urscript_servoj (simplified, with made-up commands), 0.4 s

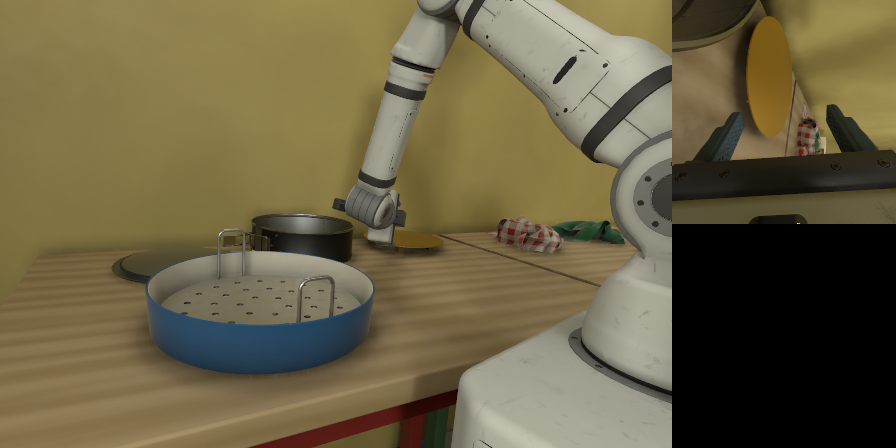R joints 6 45 115 -118 61 71, 635 -231 84, 47 -83 -31, 16 -26 95, 88. Torso joints 518. Camera -12 479 249, 76 -63 -18, -63 -77 6
servoj([0.0990, 0.7793, 2.0060, -2.0528, 1.0722, 1.2323])
rq_move(50)
set_torso([0.518])

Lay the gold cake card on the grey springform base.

servoj([0.1763, 0.8541, 1.9212, -2.1385, 1.0340, 1.2501])
